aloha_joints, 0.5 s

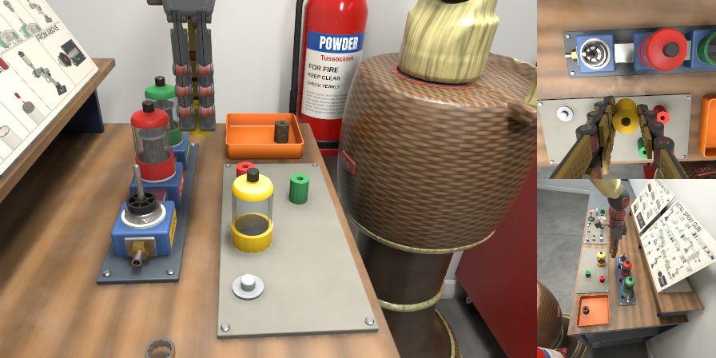R joints -19 10 25 100 0 45 31, 529 177 1038, 0 0 -100, -19 -98 0, 27. Torso joints 267. Camera 580 672 1242, -25 -81 -53, -96 27 3
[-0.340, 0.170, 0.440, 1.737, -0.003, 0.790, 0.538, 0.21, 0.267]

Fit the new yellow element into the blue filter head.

[-0.353, 0.365, 0.384, 1.507, 0.001, 0.871, 0.548, 0.12, 0.267]
